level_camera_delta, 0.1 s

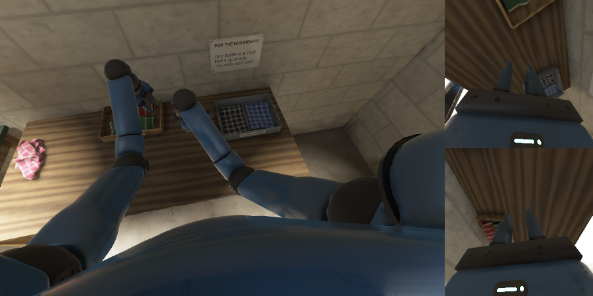R -153 627 453, -14 96 25, 24 28 -93, 32. L -316 596 539, 11 97 21, 47 -24 85, 30. Base. Camera 884, 0 88 48, 100 0 0

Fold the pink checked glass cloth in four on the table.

R497500499500500500500 L497500499500500500500 B500518500
